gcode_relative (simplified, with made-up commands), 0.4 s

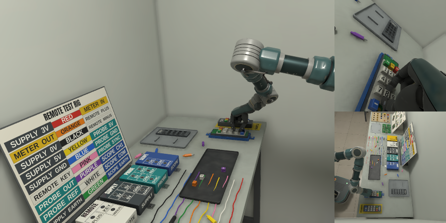R -25 -619 42, -2 -15 -99, 22 -96 14, 3, tips 16 35 124, 16 60 125, 6 45 62, -10 43 56, -22 42 51. Base. Camera 1067 -65 561, -70 -64 -32, -65 76 -10

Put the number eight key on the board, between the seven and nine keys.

G91 G1 X0.0 Y0.9 Z-0.4 A0.0 B0.0 C0.0 S4.3
M100 (thumb) -1.6 -12.0 2.9
M100 (index) -1.6 11.5 3.4
